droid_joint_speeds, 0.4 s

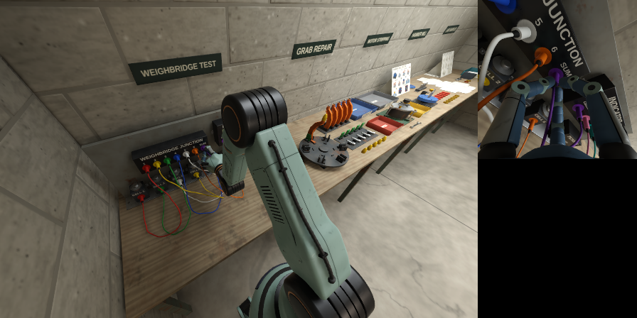R joints 1 37 126 -1 -74 61, 623 -8 1057, 100 0 -9, 4 -87 49, 9, tips 0 -13 147, 10 6 146, -11 7 147. Torso joints 310. Base. Camera 40 167 1567, 62 -38 -69, -52 -85 0

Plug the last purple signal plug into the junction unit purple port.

[0.00, 0.00, 0.00, 0.00, 0.00, 0.00, 0.85, 0.000, -0.002, -0.001, 0.000, 0.000, 0.000, -0.003, 0.000, -0.001, 0.000, 0.000, 0.000, 0.000]
